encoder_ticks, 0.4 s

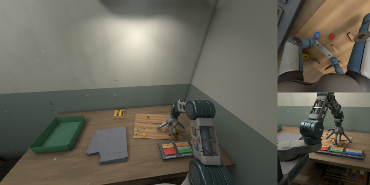R joints 62 -53 39 97 0 44 -3, 551 -212 27, 0 0 -100, 100 -10 0, 73, tips 0 -45 158, 124 0 138, 0 47 157, -124 0 138. Torso joints 577. Base. Camera 29 152 772, 85 -10 -52, -12 -99 0
2756,1440,2495,3149,2050,2548,2012,73,0,-45,158,124,0,138,0,47,157,-124,0,138,577,0,0,2048

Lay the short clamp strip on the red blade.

2756,1441,2496,3149,2050,2548,2012,48,0,-34,156,116,0,144,0,32,155,-117,0,144,577,0,0,2048
